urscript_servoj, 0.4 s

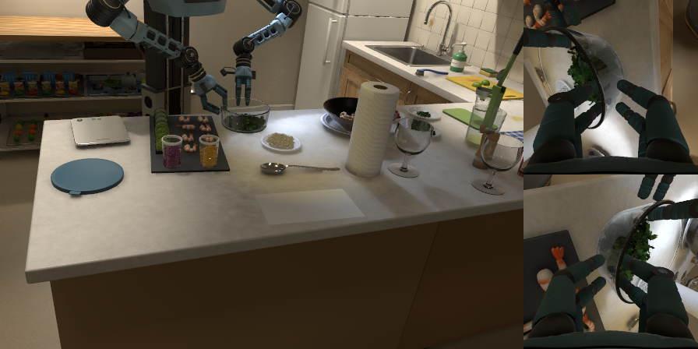R joints 53 66 -102 122 21 -32 43, 384 -150 974, 41 41 -81, 57 57 58, 18, tips 19 -15 131, 19 19 131, -19 16 131, -19 -15 131. L joints 58 30 -107 112 16 -53 64, 382 -24 973, 43 -40 -81, -57 58 -58, 18, tips 19 16 131, 19 -18 131, -19 -17 131, -19 15 131. Torso joints 912. Base. Camera 1503 -1306 1570, -54 70 -47, 76 65 9
servoj([0.9236, 1.1488, -1.7853, 2.1310, 0.3749, -0.5514, 0.7530]) # right
rq_move(215) # right
set_thumb([0.019, -0.015, 0.131]) # right
set_index([0.019, 0.019, 0.131]) # right
set_middle([-0.019, 0.016, 0.131]) # right
set_ring([-0.019, -0.015, 0.131]) # right
servoj([1.0125, 0.5268, -1.8730, 1.9584, 0.2768, -0.9259, 1.1137]) # left
rq_move(214) # left
set_thumb([0.019, 0.016, 0.131]) # left
set_index([0.019, -0.018, 0.131]) # left
set_middle([-0.019, -0.017, 0.131]) # left
set_ring([-0.019, 0.015, 0.131]) # left
set_torso([0.912])
set_base([0.000, 0.000, 0.0000])

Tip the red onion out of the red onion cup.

servoj([1.0414, 1.2957, -1.7740, 2.3248, 0.5498, -0.6300, 0.6412]) # right
rq_move(222) # right
set_index([0.019, 0.015, 0.131]) # right
set_ring([-0.019, -0.015, 0.130]) # right
servoj([1.1204, 0.6017, -1.8384, 2.1546, 0.3898, -1.0359, 1.0945]) # left
rq_move(222) # left
set_index([0.019, -0.016, 0.131]) # left
set_middle([-0.019, -0.016, 0.131]) # left
set_ring([-0.019, 0.016, 0.131]) # left
set_torso([0.913])
set_base([0.000, 0.000, 0.0001])
